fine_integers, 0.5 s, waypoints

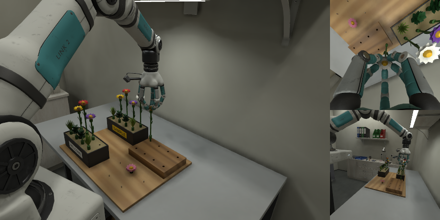R 703 118 227, -3 -3 -100, 96 -27 -2, 32, tips 0 -24 147, 21 -7 146, 14 19 147, -15 20 147, -23 -7 146. Camera -31 -311 589, 82 40 -41, 46 -89 4
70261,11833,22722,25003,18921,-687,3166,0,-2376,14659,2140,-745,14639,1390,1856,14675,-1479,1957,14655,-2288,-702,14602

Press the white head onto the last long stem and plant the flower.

65814,15423,29281,25006,18923,-518,1701,0,-496,13664,-43,48,13344,-97,-131,13282,214,77,13269,-696,-393,13893
